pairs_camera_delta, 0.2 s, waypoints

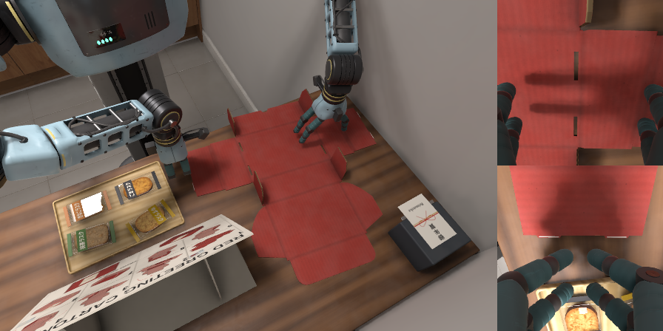R -182 3 826, -3 50 87, 34 82 -46, 12, tips 18 -14 131, 19 14 131, -19 14 131, -19 -14 131. L 206 -106 915, -3 50 87, 94 -28 19, 112, tips 18 66 131, 19 -67 131, -19 -66 131, -19 66 131. Base. Camera 774, 3 -50 -87

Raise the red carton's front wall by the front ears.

R: position x=-17 y=+18 z=-12 rotation rx=-0.1 ry=+1.2 rz=+2.2 grip=+1 index index_x=+0 index_y=+1 index_z=+1 middle middle_x=+0 middle_y=+0 middle_z=+1 ring ring_x=+0 ring_y=+1 ring_z=+1 | L: position x=-10 y=+32 z=-19 rotation rx=-0.1 ry=+1.2 rz=+2.2 thumb thumb_x=+0 thumb_y=+0 thumb_z=+0 index index_x=+0 index_y=+0 index_z=+0 middle middle_x=+0 middle_y=+0 middle_z=+0 ring ring_x=+0 ring_y=+0 ring_z=+0 | base forward=-7 left=+8 turn_left=+1.6
